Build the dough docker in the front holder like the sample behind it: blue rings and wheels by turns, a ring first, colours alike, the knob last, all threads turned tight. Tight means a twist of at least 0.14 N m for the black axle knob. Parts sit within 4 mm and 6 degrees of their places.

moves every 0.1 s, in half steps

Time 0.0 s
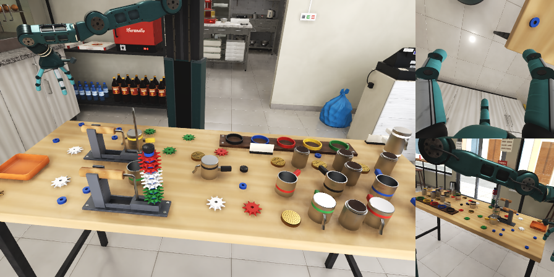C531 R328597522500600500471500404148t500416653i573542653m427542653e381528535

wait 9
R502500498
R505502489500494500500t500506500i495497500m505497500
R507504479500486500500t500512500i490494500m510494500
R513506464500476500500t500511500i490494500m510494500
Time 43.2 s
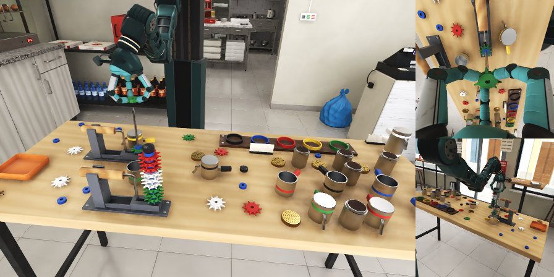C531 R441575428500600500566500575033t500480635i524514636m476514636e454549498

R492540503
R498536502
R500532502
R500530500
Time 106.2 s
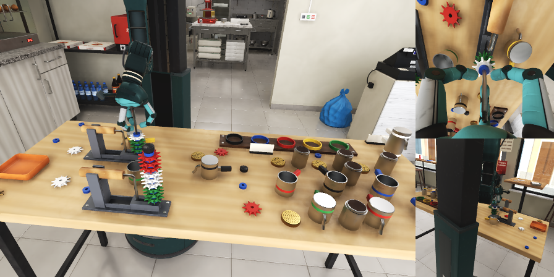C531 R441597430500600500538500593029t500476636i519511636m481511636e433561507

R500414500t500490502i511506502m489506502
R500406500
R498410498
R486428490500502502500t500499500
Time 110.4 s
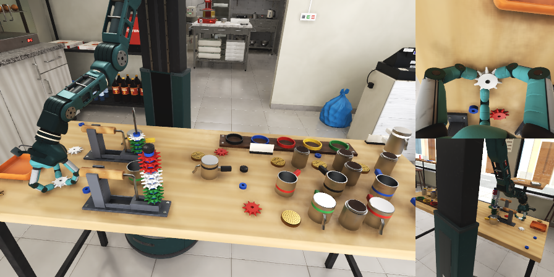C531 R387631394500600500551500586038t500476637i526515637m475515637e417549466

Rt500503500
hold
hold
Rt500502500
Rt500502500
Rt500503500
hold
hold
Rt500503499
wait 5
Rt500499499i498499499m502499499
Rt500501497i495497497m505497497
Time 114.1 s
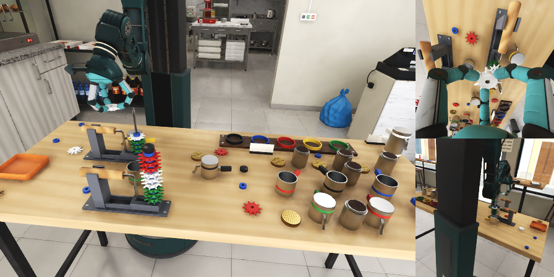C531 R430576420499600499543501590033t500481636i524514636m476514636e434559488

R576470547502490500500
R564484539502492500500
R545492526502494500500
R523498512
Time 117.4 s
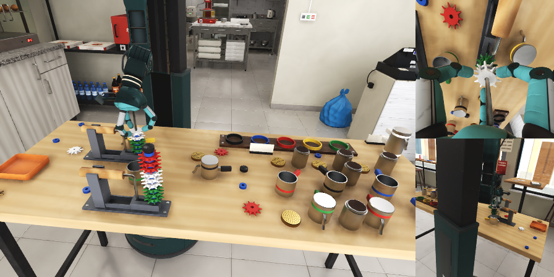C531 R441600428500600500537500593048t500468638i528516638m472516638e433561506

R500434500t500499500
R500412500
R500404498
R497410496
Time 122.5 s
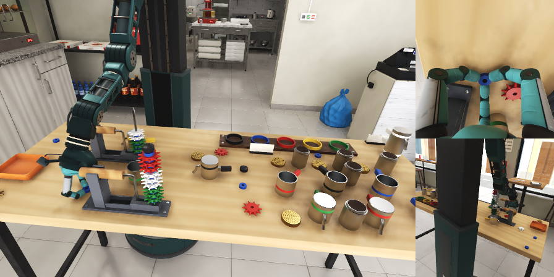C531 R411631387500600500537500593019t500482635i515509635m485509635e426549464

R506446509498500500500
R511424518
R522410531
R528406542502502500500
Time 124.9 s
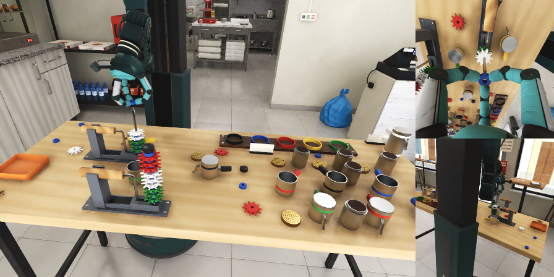C531 R441578429500600501545499589019t500482635i515509635m485509635e435560496

R500534500
R500536500
R500546500
R500560500
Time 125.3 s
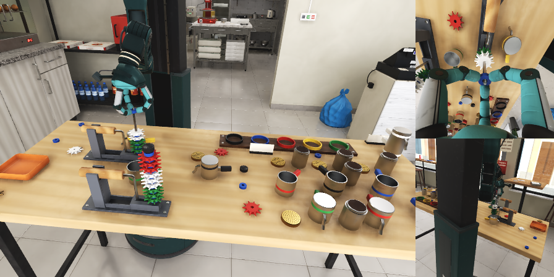C531 R441586429501600501545499589019t500482635i515509635m485509636e434561500

R500570500
R500570502
R500556502498500500500
R500538500i495496497m505496497
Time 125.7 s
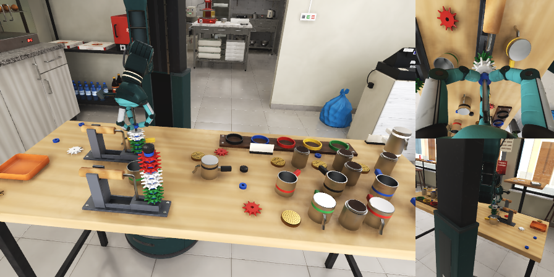C531 R441599429500600501545499589019t500482635i515509635m485509636e433561506

R500518500i495496497m505496497
Ri495496496m505496496
Ri495496496m505496496
Ri495496496m505496496
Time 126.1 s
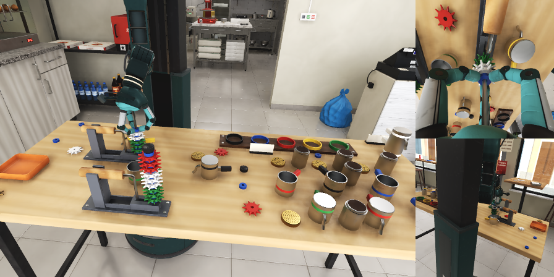C531 R441602429500600500545499589019t500482635i515509635m485509635e433561507

Rt500502499i496497497m504497497
Rt500501500i499499499m501499499
Rt500499500i501500500m499500500
R500498500i501501500m499501500
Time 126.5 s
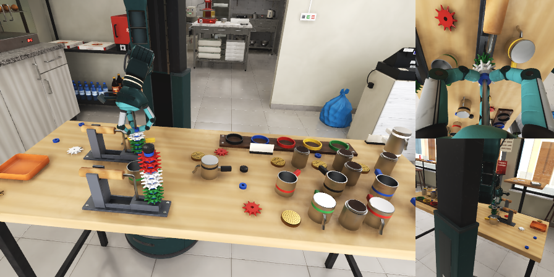C531 R441602429500600500545500589021t500481636i516509636m484509636e433561507

R500494500t500498500i502501500m498501500
R500480500t500497500i502501500m498501500
R500462500t500494500i505503500m495503500
R500434500t500489501i510506500m490506500
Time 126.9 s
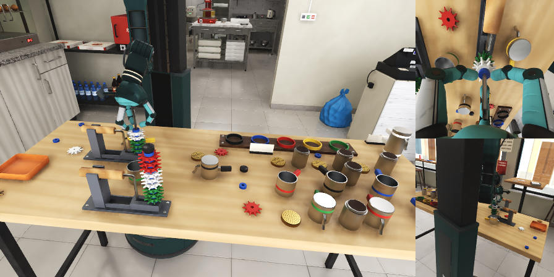C531 R441596430500600500545500589029t500476636i519511636m481511636e433561506

R500412500500500502500t500489502i510506502m490506502
R500404498
R495410497500502500500
R477424494500510500500i502501501
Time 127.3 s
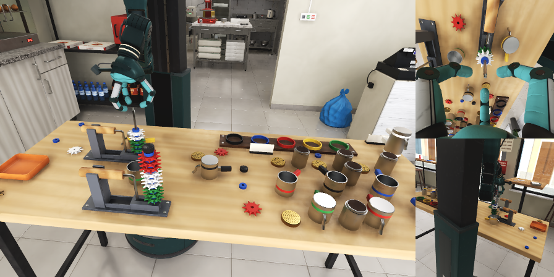C531 R440578429500600499546501589048t500467638i528516638m472516638e435560497

R455442488502520500500
R427462479502528500500
R406482472500534500500
R393502472500538502500
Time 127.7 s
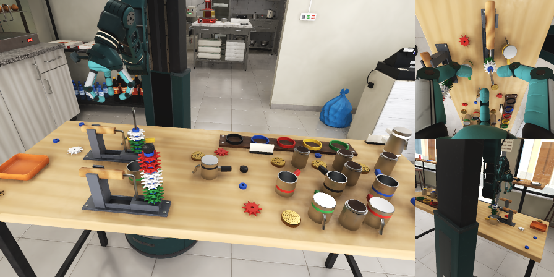C531 R425571425500600500563500578049t500467638i529517638m472516638e434558487

R392518475500540502500
R394530476500538502500
R395540482500538502500
R398548488498538502500
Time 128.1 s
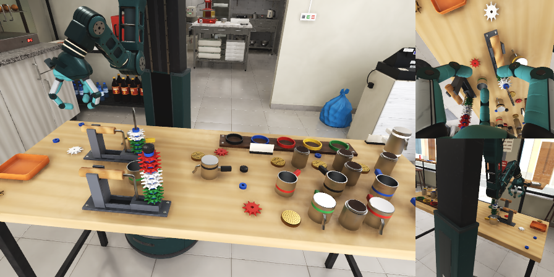C531 R403577421500600501582499558049t500467638i529517638m472516638e428557484

R402558497498536502500
R410566508498536500500
R418574521500536500500
R431580537500536502500
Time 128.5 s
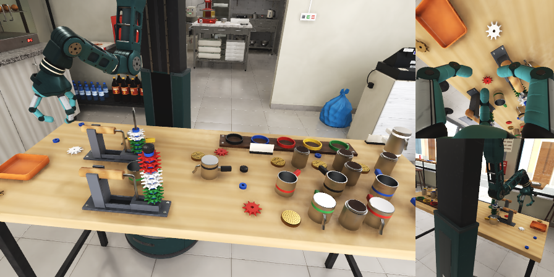C531 R385591423501600501594499535049t500467638i529517638m472516638e424557485

R446584550500536502500
R460590558498536502500
R470590560498534502500
R482592556500530502500
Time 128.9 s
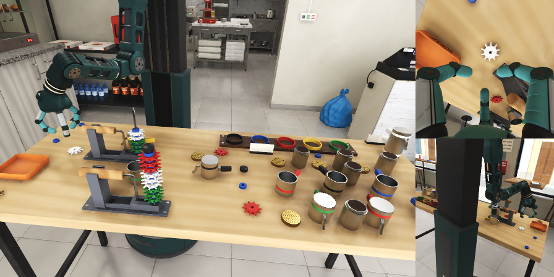C531 R377609434501600500599499511049t500467638i529517638m472516638e425559493

R488588545500526502500
R495572529500520502500
R499552514500512502500
R499528504
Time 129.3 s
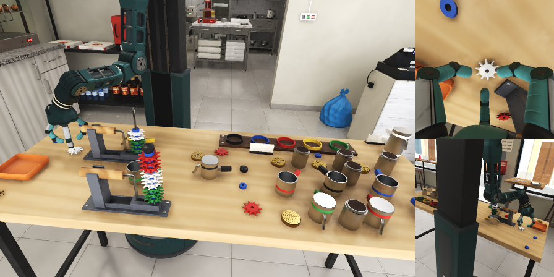C531 R376623440500600501600500499049t500467638i529517638m472516638e426560497

R500510500500502500500
hold
hold
R500518500498498500500
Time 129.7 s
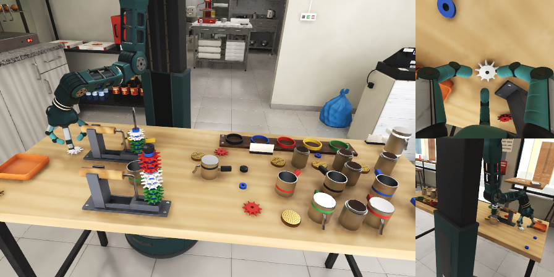C531 R376623440500600500600500498049t500467638i529517638m472516638e426560496

R500538498
R500544500
R500532498
R500518500
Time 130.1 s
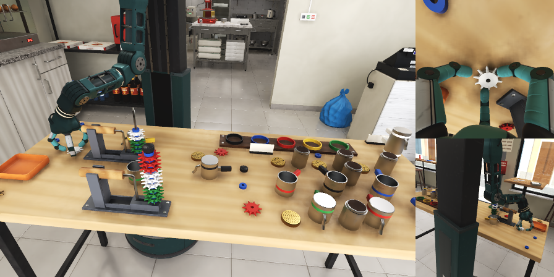C531 R376631440500600500600500499049t500467638i529517638m472516638e426560496

hold
hold
Rt500503499i498499499m502499499
Rt500505499i496498499m504498499
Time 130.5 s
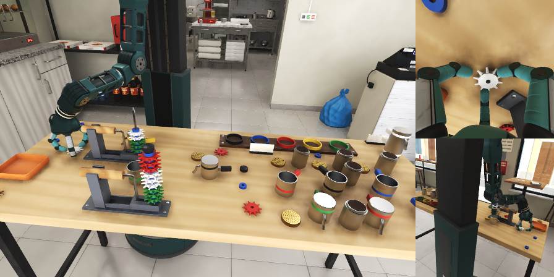C531 R376631440500600500600500499047t500468637i528516637m472516637e425560496

Rt500505499
Ri497498499m504498499
Ri495497500m505497500
Rt500506500i499500500m501500500
Rt500505500
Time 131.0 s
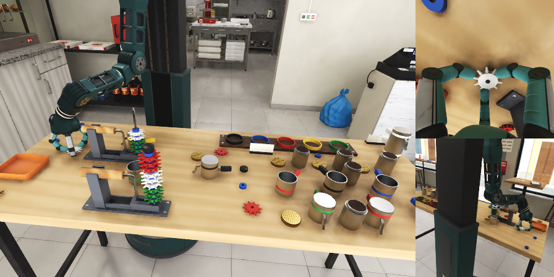C531 R376631440500600500600500499040t500473636i526515637m475514638e425560496

Ri500500499m500500499
Rt500502500
Rt500502500
Rt500502500
Rt500502500
Rt500502500
Rt500502500
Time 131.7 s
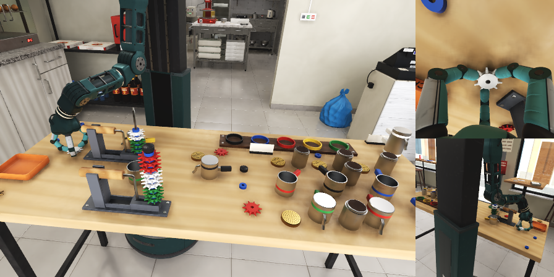C531 R376631440500600500600500499037t500480637i526515637m474515637e426560496

Rt500502500
Rt500502500
hold
Rt500502500
hold
Rt500499499i498499499m502499499
Rt500501497i495497497m505497497
Rt500503496i492496496m508495496
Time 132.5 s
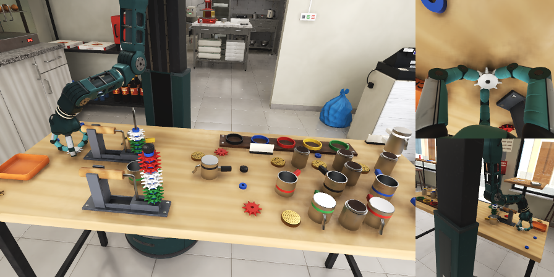C531 R376631440500600500600500499035t500480636i525514636m476514636e426560496

hold
Rt500501499i497498499m504498499
hold
hold
R500488500500498500500
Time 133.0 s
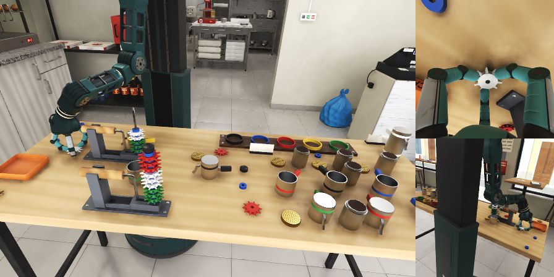C531 R376631440500600500600500499034t500480635i524514635m476514636e426560496

R500470498500496500500
R499440492500490500500
R497418484500484500500
R500400476500478500500
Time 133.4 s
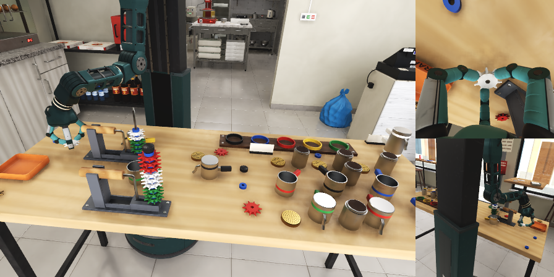C531 R375620438500600500600500505034t500480635i524514636m476514636e426560497

R505394471502474500500
R517394469502468500500
R529398470500466500500
R546408475500464500500
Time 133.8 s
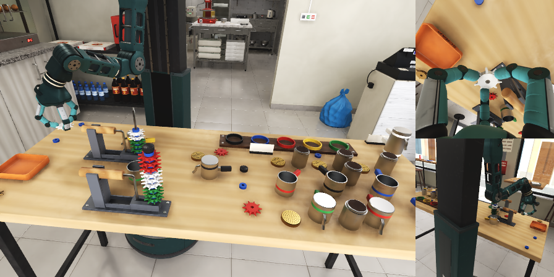C531 R378599432499600500596501526034t500480635i524514636m476514636e425559493

R560420485500462498500
R576432492502460498500
R585442499502460498500
R596450501500462500500
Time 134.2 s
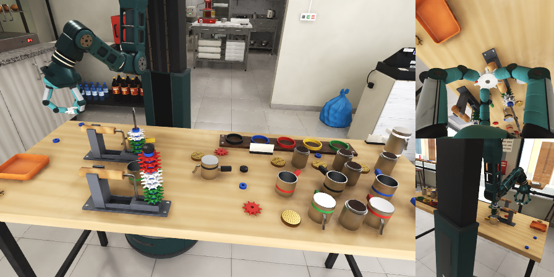C531 R393584430500600500586500552034t500480635i524514636m476514636e427559493

R600456504500464500500
R607460505500466498500
R609466505502468498500
R609474499502468498500
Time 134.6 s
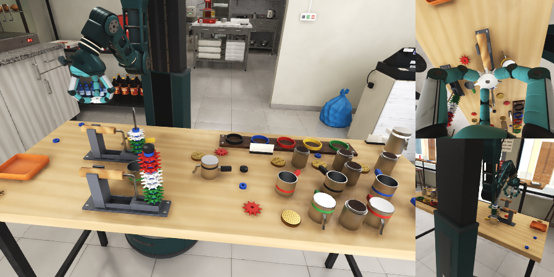C531 R414576431499600500570501571034t500480635i524514636m476514636e431560495

R611480494500468498500
R608484489500468498500
R601488486502470498500
R579492486502476498500
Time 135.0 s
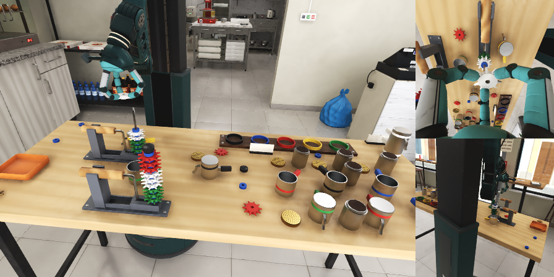C531 R436572430499600500552501585034t500480635i524514636m476514636e436559492

R555494488500482498500
R527498493
hold
hold
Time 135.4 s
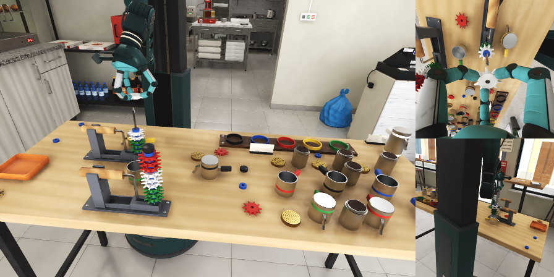C531 R444571428499600500545500589034t500480635i524514636m476514636e438559490

hold
R500500500
R498502500
R490516502
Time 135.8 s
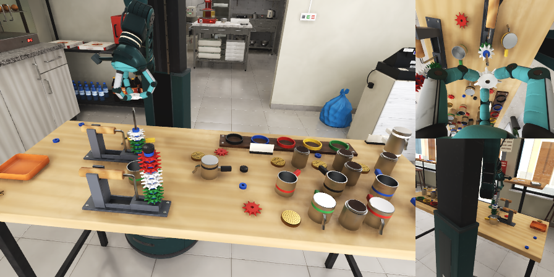C531 R443572428500600500545500589034t500480635i524514636m476514636e438559490

R482532501
R484542501
R490542500
R498536500
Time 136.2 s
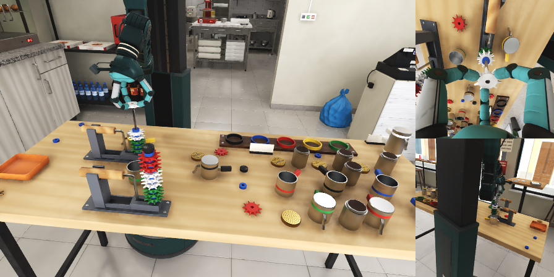C531 R440580428500600500545500589034t500480635i524514636m476514636e435560496

R500532500
R502540500
R500552500
R500562500
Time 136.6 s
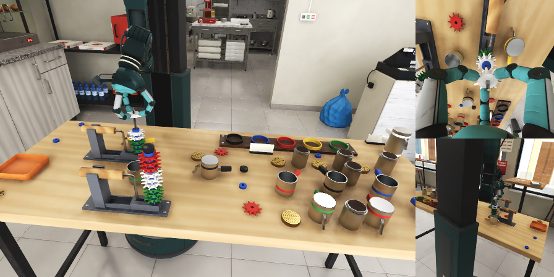C531 R441589428500600500545500589034t500480635i524514636m476514636e434561500

R500566500
R500556500
R500538500
R500518500
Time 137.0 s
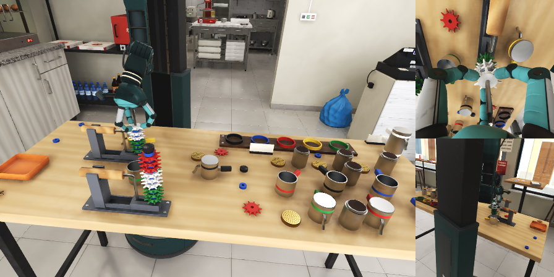C531 R441599428500600500545500589034t500480635i524514636m476514636e433561505

hold
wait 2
Rt500500499m503498498
R500498500502500498500t500495501i500500501m499500500
Rt500489503i504502502m496502502
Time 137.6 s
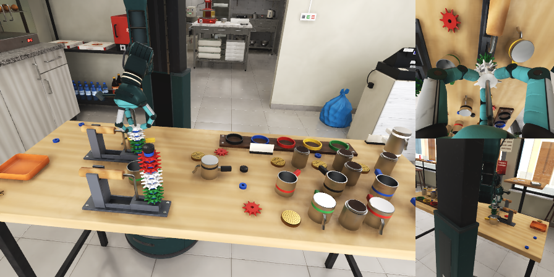C531 R441599428500600500545500589034t500479635i524514636m476514636e433561505

R500494500t500488503i505503502m495503502
R500478500m495503502
R500458500
R500430500m499501500
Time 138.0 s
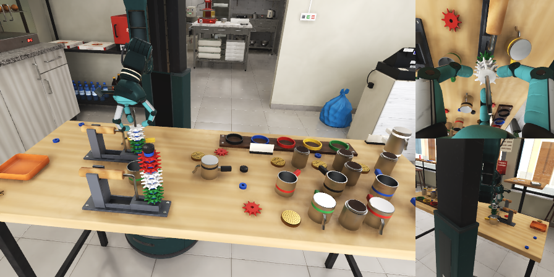C531 R441595428501600500545499589050t500467638i529517638m471517638e433561503

R498410500
R496408501
R488422502
R459442511500502502500
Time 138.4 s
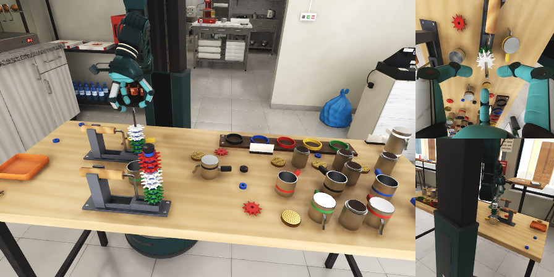C531 R440577428501600500545500589050t500467638i529517638m471517638e435560495

R429458523500506502500
R404484531502510500500
R394506531502514500500
R392530532500518500500
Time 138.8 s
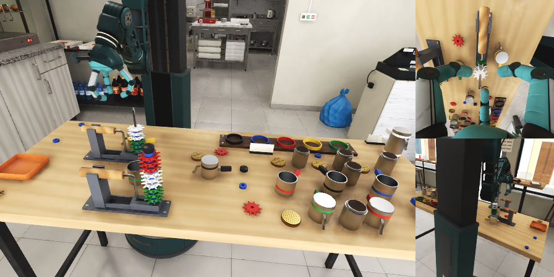C531 R422573434501600501551499586050t500467638i529517638m471517638e432560497

R394544529500522502500
R398554531500526502500
R402556530500530502500
R402558530498534502500
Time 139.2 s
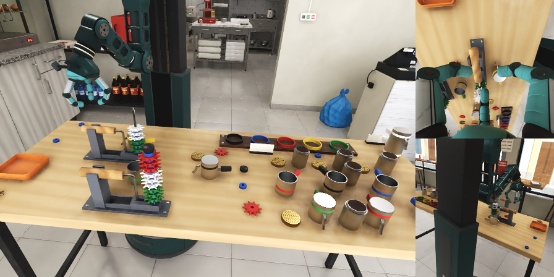C531 R401583440501600501565499576050t500467638i529517638m471517638e431561505

R400560530498534502500
R400560532500536502500
R402560534500536502500
R402560532500534502500
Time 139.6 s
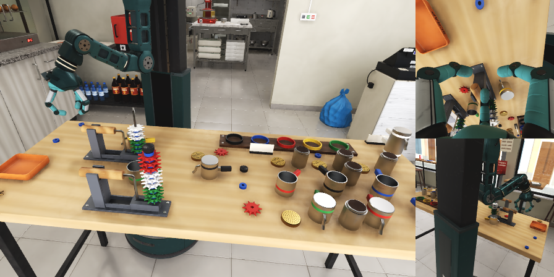C531 R381595447502600500582499557050t500467638i529517638m471517638e431561506

R402562532500530502500
R404566531500526502500
R410570530500524502500
R417576527501520504500
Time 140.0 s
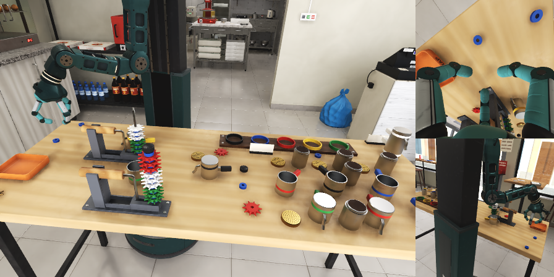C531 R362608454502600500592498540050t500467638i529517638m471517638e426561503

R429576521501516504500
R454568514500512502500
R475552507
R492530501
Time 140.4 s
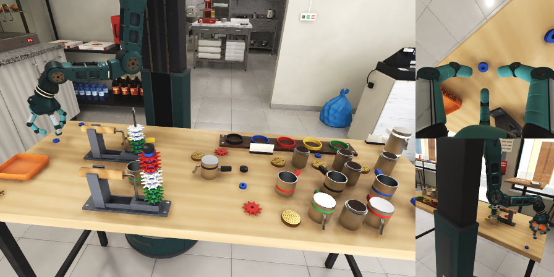C531 R351622457502600500595498532050t500467638i529517638m471517638e421560500

hold
hold
hold
R500512498498502502500t500503499i497498499m503498499
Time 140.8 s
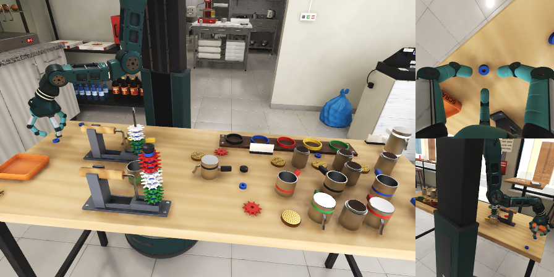C531 R351623457501600500595499532050t500467638i529517638m471517638e421560500

R499524496t500505499i495497499m505497499
R500534498500502502500
R500534498t500502499i496498499
R500528500m502499499
